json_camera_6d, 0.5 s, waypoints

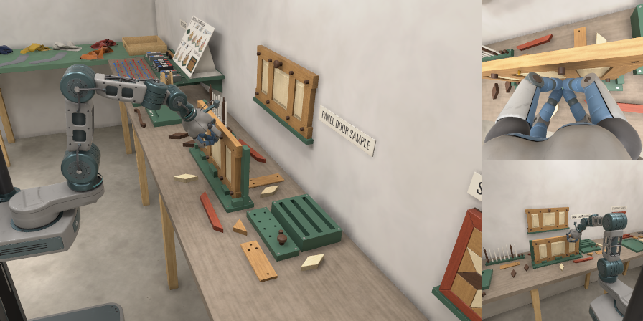R -108 -82 1497, 43 47 77, -34 88 -34, 5, tips 0 -13 155, 12 0 155, 0 12 156, -12 0 156. Base. Camera 888, 2 -87 -49
{"arm": {"position": [-0.108, -0.082, 1.497], "rotation": [0.837, 0.116, -0.534, -0.340, 0.876, -0.342], "gripper": 0.005, "thumb": [0.000, -0.013, 0.155], "index": [0.012, 0.000, 0.155], "middle": [0.000, 0.012, 0.156], "ring": [-0.012, 0.000, 0.156]}, "base": [0.000, 0.000, 0.000]}

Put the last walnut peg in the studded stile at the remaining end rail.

{"arm": {"position": [-0.097, -0.069, 1.413], "rotation": [0.819, -0.443, -0.365, 0.104, 0.740, -0.665], "gripper": 0.036, "thumb": [0.000, -0.028, 0.157], "index": [0.027, 0.000, 0.157], "middle": [0.000, 0.028, 0.157], "ring": [-0.027, 0.000, 0.157]}, "base": [0.000, 0.000, -0.001]}
